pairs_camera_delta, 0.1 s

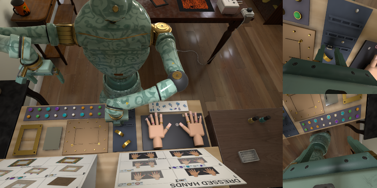R -422 -61 730, -5 47 88, -100 2 -7, 110. L -125 153 873, -5 47 88, 100 -4 8, 32. Base. Camera 1682, 5 -47 -88

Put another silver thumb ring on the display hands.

R: position x=+0 y=+0 z=+0 | L: position x=+1 y=+2 z=+5 | base forward=+0 left=+0 turn_left=+0.0
